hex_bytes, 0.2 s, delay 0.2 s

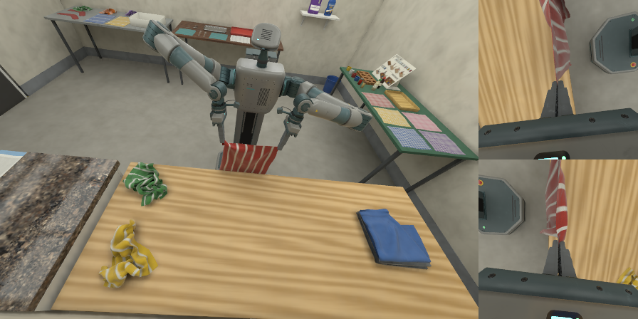R -19 677 678, 13 97 -19, -15 -17 -97, 3. L 296 680 657, -15 98 -16, 7 17 98, 2. Base. Camera 1752, 8 77 63, 99 -11 0

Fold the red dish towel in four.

80B98088D7AF8077F5F467E768188E8537FF810FFF800800800
